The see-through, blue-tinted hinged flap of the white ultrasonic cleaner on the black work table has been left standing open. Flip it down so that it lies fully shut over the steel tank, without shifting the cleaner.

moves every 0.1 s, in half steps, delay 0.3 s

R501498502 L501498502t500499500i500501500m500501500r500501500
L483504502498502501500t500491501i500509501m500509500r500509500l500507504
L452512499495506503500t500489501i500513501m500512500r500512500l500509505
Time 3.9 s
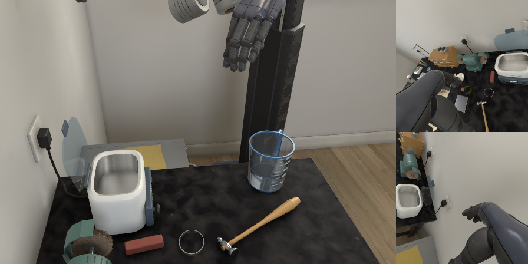C535 R442555479500600500440500420096t515488623i521606624m504606625r487607622l472604602e496567505 L525566413500600500560500580096t515512623i521394624m504394625r487393622l472396602e523556492

L424518498491512504500t500485501i500514501m500512500r500512500l501509504
L405522497486518506500t500488500i500511500m500512500r500512500l501510504
L399526497483522508500t500493501i500503500m500502500r500507500l500505502e503522528
L397528496481524509500t501480499i500510500m500506500r500505500l500505502e505520520
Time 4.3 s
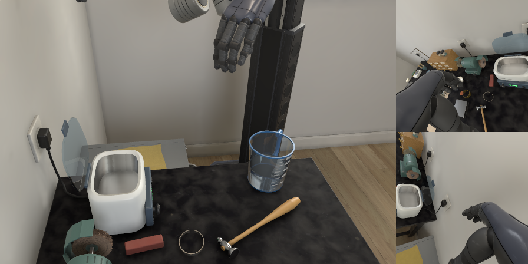C535 R442555479500600500440500420096t515488623i521606624m504606625r487607622l472604602e496567505 L518568413499600498563502578083t515503624i521405625m504403625r488403622l472403606e523558494

L398530494480524511500t500495500i500502500m500501500r500502500e508526515
L401532491478526511500t501482498i500509500m500506500e510526507
L403534492478528511500t499509500i500497500m500502500e507516504
L403534492478528513500e505510497
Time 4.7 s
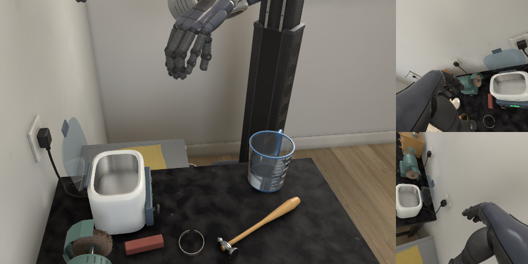C535 R441555479500600500440500420096t515488623i521606624m504606625r487607622l472604602e496567505 L495574411492599486575515565058t516486625i521416626m504411625r488412622l472410609e523563500

L401536491478528513500e508514488
L403540490476526512500e511518476
L406544488478524511500e511512468
L408548489481524509500e509504459
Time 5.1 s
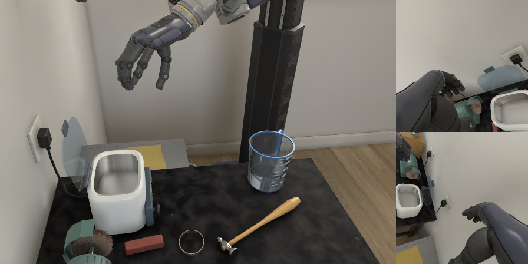C535 R442555479500600500440500420096t515488623i521606624m504606625r487607622l472604602e496567505 L472582408481595474584530545061t515490625i521415626m504414625r488413622l473411609e525566501

L412552488483522510500e511498451
L416560489483518510500e512492441
L429568493488514507500
L451572497492508506500
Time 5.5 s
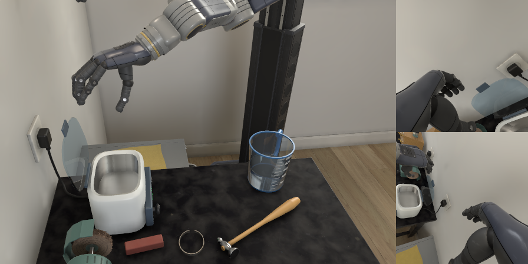C535 R442555479500600500440500420096t515488623i521606624m504606625r487607622l472604602e496567505 L450592405469589465589540523064t515493625i521414626m504414625r488413622l473411609e527568494

L473562499
L492546500
L500526500
L503510503
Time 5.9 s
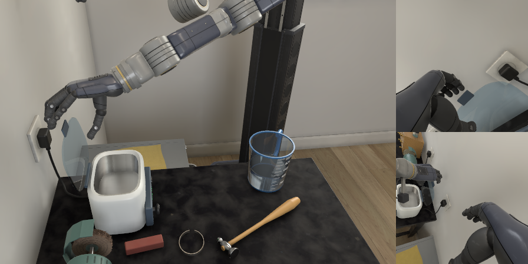C535 R441555479500600500440500420096t515488623i521606624m504606625r487607622l472604602e496567505 L436607404462585462588545513064t515493624i521414626m504414625r488413622l473411609e530566482

hold
hold
hold
hold
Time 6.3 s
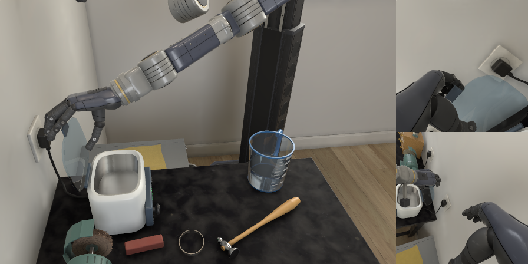C535 R442555479500600500440500420096t515488623i521606624m504606625r487607622l472604602e496567505 L435613403462584461588546512064t515493624i521414626m504414625r488413622l473411609e532566478

hold
L507494504
hold
hold
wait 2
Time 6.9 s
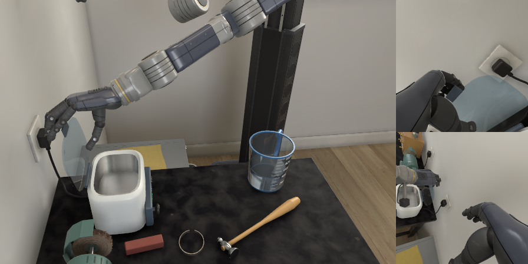C535 R442555479500600500440500420096t515488623i521606624m504606625r487607622l472604602e496567505 L435612403462584461588546512064t515493624i521414626m504414625r488413622l473411609e532566478

L518492503t500498500i500501500m500503500r500502500l500501500
L536488506502500501500t500489500i500510500m500511500r500511500l500509500
L548490507506500502500t500488500i500511500m500512500r500512500l500510500
L554492507508498502500t500489500i500498500m500512500r500512500l500510499
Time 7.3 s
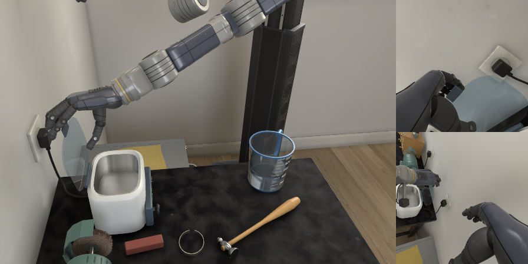C535 R441555479500600500440500420096t515488623i521606624m504606625r487607622l472604602e496567505 L436612403462584461588546512064t515493624i521414626m504414625r488413622l473411609e532567479

L559500506512498503500t500490500m500505500r500507500l500509499
L559508504513498504500t500496500m500505500r500505500l500504500e507522521
L562518503517498507500t500497500m500504500r500505500l500505500e508520515
L561526504519496507500t501498499i500501499m500501499r500499500l500498500
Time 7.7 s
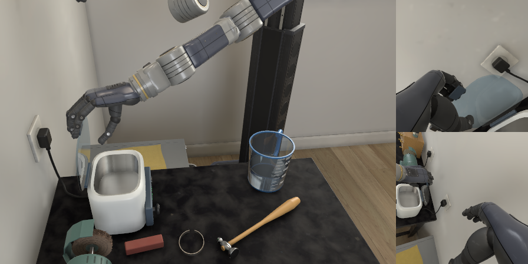C535 R442555479500600500440500420096t515488623i521606624m504606625r487607622l472604602e496567505 L446610405461585465587546515043t515481625i521419626m504427625r488426622l473423609e532574487

L559536506517496505500t501485496i500509499m500504498r500498500l500499500
L555544505517498505500t500498500i500506500m500501500r500502500l500502500
L547552503515498504500i500512501
L539558502512498503500i500511500r500503500
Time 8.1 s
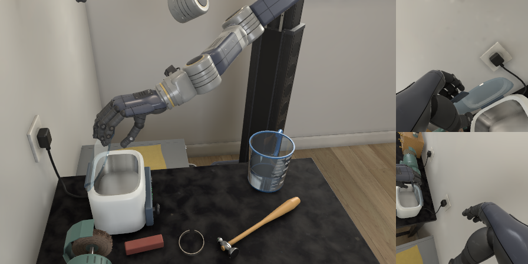C535 R442555479500600500440500420096t515488623i521606624m504606625r487607622l472604602e496567505 L459615406457587475585548523038t515476624i521415625m504431625r488429622l473427609e534579492

L528556504508498502500t501488497i500507499m500503499r500501500
L520550503t500501500i500504499m500501500
L513540504i500502500m500499500
L509534505500500500500m500499501e505500491
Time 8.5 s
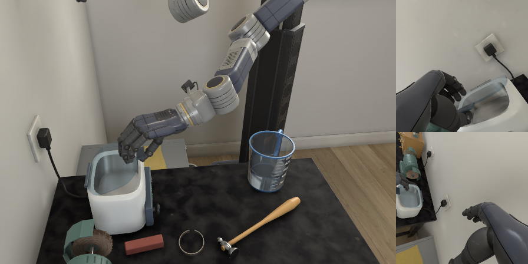C535 R442555479500600500440500420096t515488623i521606624m504606625r487607622l472604602e496567505 L468627407455588483583548529028t515474624i521429626m504432625r488432622l473430609e539585492

L505526504t500503501
L503518503
L504512501
hold
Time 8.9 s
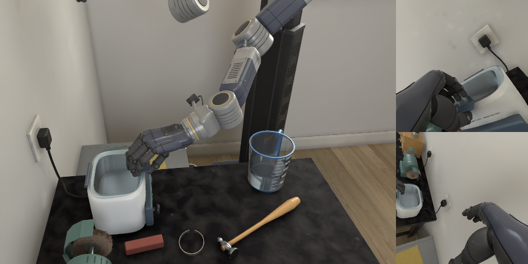C535 R442555479500600500440500420096t515488623i521606624m504606625r487607622l472604602e496567505 L470636407455587483582548530029t515475624i521432625m504432625r488432622l473430609e542587491

L501502502t501497499
hold
L503500503t501501499i500496500m499497500r500496500l500496500
L517494507t501511499i500488500m499487500r500488500l500490500
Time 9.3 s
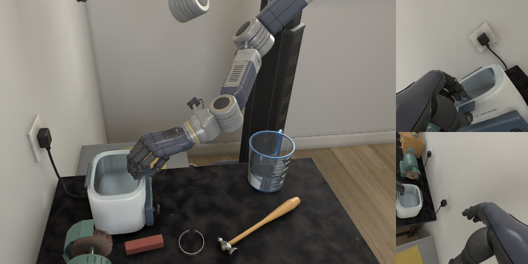C535 R442555479500600500440500420096t515488623i521606624m504606625r487607622l472604602e496567505 L471638407454587483582549530030t515477625i521432625m504431625r488432622l473430609e542587491

L532484513501500496500t501523499i500480500m499478499r500481500l500483500
R503498503 L544464521502500492500t500527500i500475500m500478500r500475500l500480498
L552446529505500491500t500526499i500474499m501475500r500474500l500479495
L549430532505500489500i500482499m501482500r500481499l500486495e497504534
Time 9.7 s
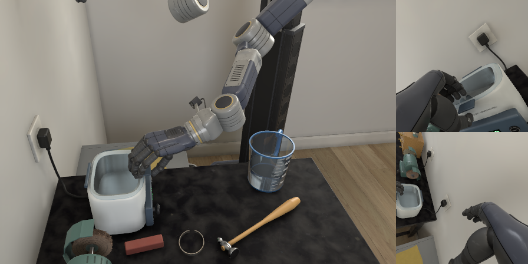C535 R441555479500600500440500420096t515488623i521606624m504606625r487607622l472604602e496567505 L473637408455588483582548530042t516482624i521425625m503424626r488424622l472423609e542588492

L543420531506500487500r500489499l500489495e489494526
L536414527505500489500e486490515
L530416521504502493500e484486506
L522426517502502494500e484484498
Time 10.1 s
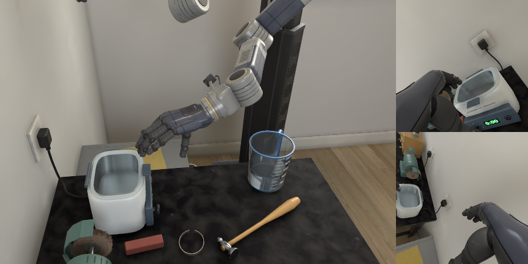C535 R442555479500600500440500420096t515488623i521606624m504606625r487607622l472604602e496567505 L483625414461591486586541531096t516511623i521395624m504395626r488395622l472400605e543591500

L516440511e485484496
L509466507
hold
L502498501
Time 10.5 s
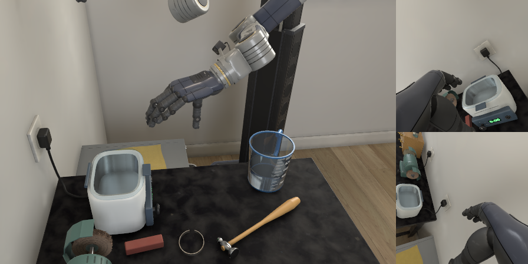C535 R442555479500600500440500420096t515488623i521606624m504606625r487607622l472604602e496567505 L489608418466593487588536532096t516512623i521396625m504393625r487393621l472397603e541589503

hold
hold
hold
L499500502
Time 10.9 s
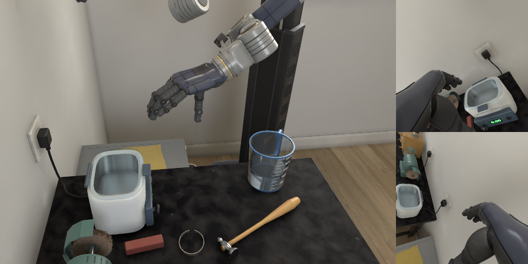C535 R442555479500600500440500420096t515488623i521606624m504606625r487607622l472604602e496567505 L490605418467593488588536532096t516512623i521396625m504393625r487393621l472397603e540588503

hold
L499500502
hold
hold
hold
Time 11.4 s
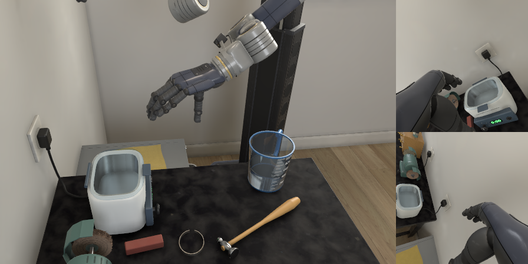C535 R442555479500600500440500420096t515488623i521606624m504606625r487607622l472604602e496567505 L490606418467593488588536532096t516512623i521396625m504393625r487393621l472397603e540588503

hold
hold
hold
hold
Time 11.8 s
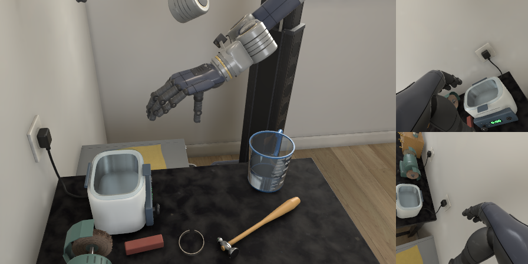C535 R442555479500600500440500420096t515488623i521606624m504606625r487607622l472604602e496567505 L490606418467593488588536532096t516512623i521396625m504393625r487393621l472397603e540588503

hold
hold
hold
hold
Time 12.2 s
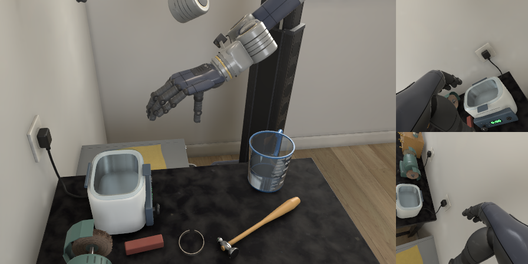C535 R442555479500600500440500420096t515488623i521606624m504606625r487607622l472604602e496567505 L490606418467593488588536532096t516512623i521396625m504393625r487393621l472397603e540588503

done
